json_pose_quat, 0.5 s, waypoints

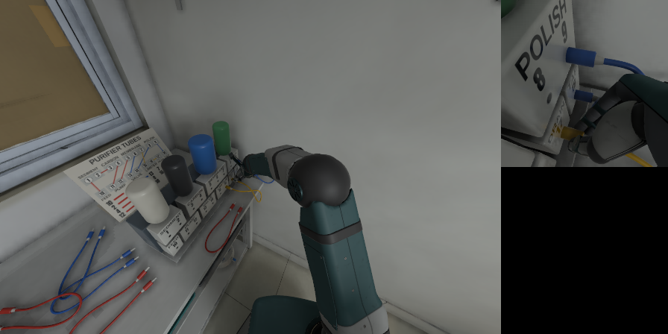R 579 379 795, -9 62 -78, 87 -33 -36, 6, tips 13 36 124, 16 59 126, 3 55 126. Base. Camera 22 188 1397, 73 15 -66, 20 -98 0
{"arm": {"position": [0.579, 0.379, 0.795], "rotation": [0.305, -0.805, -0.491, -0.132], "gripper": 0.006, "thumb": [0.013, 0.036, 0.124], "index": [0.016, 0.059, 0.126], "middle": [0.003, 0.055, 0.126]}, "base": [0.000, 0.000, 0.000]}

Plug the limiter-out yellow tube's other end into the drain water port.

{"arm": {"position": [0.578, 0.375, 0.794], "rotation": [0.303, -0.807, -0.489, -0.133], "gripper": 0.000, "thumb": [0.018, 0.063, 0.113], "index": [0.020, 0.038, 0.118], "middle": [0.004, 0.046, 0.121]}, "base": [0.000, 0.000, 0.001]}
